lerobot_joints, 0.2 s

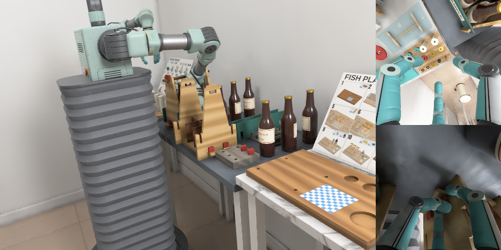R joints 89 5 -132 94 -107 77 -26, 400 -88 44, -15 -29 -95, 2 -96 29, 26, tips 0 16 123, 21 11 147, -21 12 147. L joints 105 70 -85 130 -116 124 -71, 347 320 348, 0 -3 -100, 0 -100 3, 63, tips 0 39 147, 34 -20 147, -34 -20 147. Torso joints 496. Base. Camera -226 -1399 538, 38 87 -31, 90 -43 -11
{"right_j1.pos": 89.2, "right_j2.pos": 5.4, "right_j3.pos": -131.8, "right_j4.pos": 94.3, "right_j5.pos": -106.8, "right_j6.pos": 77.0, "right_j7.pos": -26.2, "right_grip.pos": 18, "right_thumb_x.pos": 0.0, "right_thumb_y.pos": 15.6, "right_thumb_z.pos": 122.5, "right_index_x.pos": 20.9, "right_index_y.pos": 11.4, "right_index_z.pos": 146.9, "right_middle_x.pos": -20.6, "right_middle_y.pos": 12.0, "right_middle_z.pos": 147.3, "left_j1.pos": 105.3, "left_j2.pos": 69.9, "left_j3.pos": -85.0, "left_j4.pos": 129.9, "left_j5.pos": -116.2, "left_j6.pos": 124.1, "left_j7.pos": -71.3, "left_grip.pos": 44, "left_thumb_x.pos": 0.0, "left_thumb_y.pos": 38.9, "left_thumb_z.pos": 146.6, "left_index_x.pos": 34.3, "left_index_y.pos": -19.8, "left_index_z.pos": 146.6, "left_middle_x.pos": -34.2, "left_middle_y.pos": -19.6, "left_middle_z.pos": 146.9, "t1.pos": 495.9, "forward.pos": 0.0, "left.pos": 0.0, "turn_left.pos": 0.0}

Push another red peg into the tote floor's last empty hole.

{"right_j1.pos": 88.0, "right_j2.pos": 5.5, "right_j3.pos": -131.4, "right_j4.pos": 93.5, "right_j5.pos": -108.2, "right_j6.pos": 78.0, "right_j7.pos": -26.5, "right_grip.pos": 19, "right_thumb_x.pos": 0.0, "right_thumb_y.pos": 16.5, "right_thumb_z.pos": 120.9, "right_index_x.pos": 21.1, "right_index_y.pos": 11.7, "right_index_z.pos": 147.1, "right_middle_x.pos": -21.6, "right_middle_y.pos": 12.7, "right_middle_z.pos": 146.8, "left_j1.pos": 105.8, "left_j2.pos": 69.7, "left_j3.pos": -84.9, "left_j4.pos": 129.7, "left_j5.pos": -116.0, "left_j6.pos": 124.7, "left_j7.pos": -71.6, "left_grip.pos": 44, "left_thumb_x.pos": 0.0, "left_thumb_y.pos": 39.7, "left_thumb_z.pos": 146.3, "left_index_x.pos": 34.6, "left_index_y.pos": -20.4, "left_index_z.pos": 146.6, "left_middle_x.pos": -34.7, "left_middle_y.pos": -19.7, "left_middle_z.pos": 146.9, "t1.pos": 492.3, "forward.pos": 0.1, "left.pos": 0.0, "turn_left.pos": 0.0}
